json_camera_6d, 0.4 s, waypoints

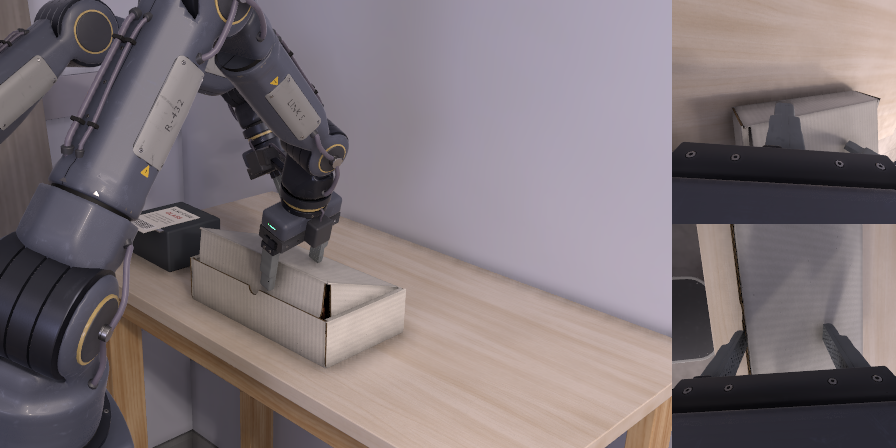R -62 61 1263, -16 74 65, 70 -38 60, 85. L -68 -24 1453, 36 93 5, 61 -20 -77, 0. Base. Camera 598, 2 -94 -35
{"right": {"position": [-0.062, 0.061, 1.263], "rotation": [-0.699, -0.550, 0.458, 0.698, -0.384, 0.605], "gripper": 0.085}, "left": {"position": [-0.068, -0.024, 1.453], "rotation": [0.707, -0.309, 0.636, 0.608, -0.196, -0.770], "gripper": 0.000}, "base": [0.000, 0.000, 0.000]}

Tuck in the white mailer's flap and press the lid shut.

{"right": {"position": [-0.063, 0.066, 1.265], "rotation": [-0.694, -0.550, 0.465, 0.700, -0.364, 0.614], "gripper": 0.085}, "left": {"position": [-0.068, -0.024, 1.452], "rotation": [0.707, -0.308, 0.637, 0.608, -0.196, -0.770], "gripper": 0.000}, "base": [0.000, 0.000, 0.000]}
